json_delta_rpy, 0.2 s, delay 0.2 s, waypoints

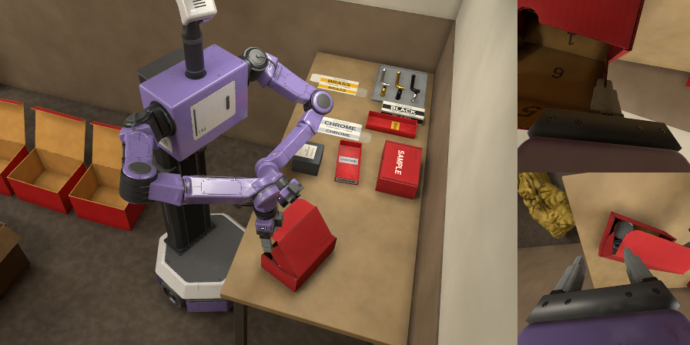R 533 -157 232, 14 5 -99, -51 86 -3, 70. L 517 68 135, 92 6 -38, -9 99 -6, 2. Base. Camera 1051 -803 1440, -45 50 -74, 73 68 2

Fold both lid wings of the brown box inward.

{"right": {"position": {"x": -1.9, "y": 101.2, "z": -18.2}, "rotation": {"roll": 8.6, "pitch": 14.8, "yaw": 51.3}, "grip": 0.75}, "left": {"position": {"x": 0.8, "y": 0.8, "z": 0.5}, "rotation": {"roll": -0.4, "pitch": 0.1, "yaw": 0.0}, "grip": 0.00}}
